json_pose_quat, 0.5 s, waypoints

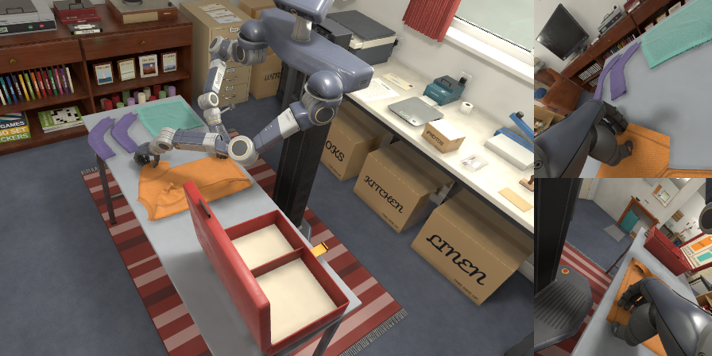R 220 -143 16, 0 6 -100, -1 100 6, 28, tips 15 24 124, 21 67 125, 4 67 125, -12 65 121, -28 67 110. L 526 -217 15, 1 -3 -100, -34 94 -3, 23, tips 15 -30 123, 21 -67 125, 4 -69 125, -13 -67 122, -28 -68 110. Base. Camera 932 961 1120, -49 -54 -68, -81 56 13
{"right": {"position": [0.220, -0.143, 0.016], "rotation": [0.001, 0.003, -0.999, -0.032], "gripper": 0.028, "thumb": [0.015, 0.024, 0.124], "index": [0.021, 0.067, 0.125], "middle": [0.004, 0.067, 0.125], "ring": [-0.012, 0.065, 0.121], "little": [-0.028, 0.067, 0.110]}, "left": {"position": [0.526, -0.217, 0.015], "rotation": [0.004, -0.174, 0.985, -0.017], "gripper": 0.023, "thumb": [0.015, -0.030, 0.123], "index": [0.021, -0.067, 0.125], "middle": [0.004, -0.069, 0.125], "ring": [-0.013, -0.067, 0.122], "little": [-0.028, -0.068, 0.110]}, "base": [0.000, 0.000, 0.000]}

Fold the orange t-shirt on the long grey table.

{"right": {"position": [0.220, -0.137, 0.012], "rotation": [0.001, 0.003, -0.999, -0.037], "gripper": 0.001, "thumb": [0.016, 0.043, 0.120], "index": [0.021, 0.057, 0.123], "middle": [0.004, 0.061, 0.124], "ring": [-0.012, 0.061, 0.121], "little": [-0.028, 0.063, 0.110]}, "left": {"position": [0.524, -0.212, 0.013], "rotation": [0.004, -0.174, 0.984, -0.024], "gripper": 0.001, "thumb": [0.016, -0.044, 0.120], "index": [0.021, -0.057, 0.123], "middle": [0.004, -0.062, 0.123], "ring": [-0.013, -0.061, 0.122], "little": [-0.027, -0.063, 0.110]}}
